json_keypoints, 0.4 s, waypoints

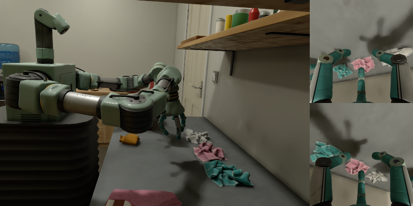R 560 -66 149, 19 13 -97, -14 98 10, 60, tips 0 -38 146, 33 19 146, -33 19 147. L 549 132 157, 18 -13 -98, -5 99 -14, 60, tips 0 38 147, 33 -19 147, -33 -19 147. Base. Camera 386 -898 443, 10 98 -20, 100 -9 4
{"right": {"points": [537.6, -80.9, 265.7, 565.9, -104.9, 144.8, 554.7, -26.5, 152.9], "thumb": [0.0, -37.8, 146.3], "index": [32.6, 18.9, 146.5], "middle": [-32.8, 18.9, 147.1]}, "left": {"points": [528.3, 147.6, 274.0, 547.4, 171.6, 151.4, 551.5, 93.0, 162.4], "thumb": [0.0, 38.0, 146.8], "index": [32.6, -18.8, 146.5], "middle": [-32.6, -18.8, 146.6]}, "base": [0.0, 0.0, 0.000]}

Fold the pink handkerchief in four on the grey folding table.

{"right": {"points": [540.3, -83.3, 265.6, 561.2, -105.7, 142.9, 567.1, -27.2, 155.5], "thumb": [0.0, -37.1, 146.5], "index": [32.9, 19.2, 146.5], "middle": [-33.0, 19.3, 147.3]}, "left": {"points": [542.6, 145.0, 265.8, 562.4, 168.2, 143.1, 567.2, 89.3, 154.9], "thumb": [0.0, 38.3, 146.9], "index": [32.9, -19.4, 147.1], "middle": [-32.9, -19.4, 147.1]}, "base": [0.1, -0.3, 0.000]}
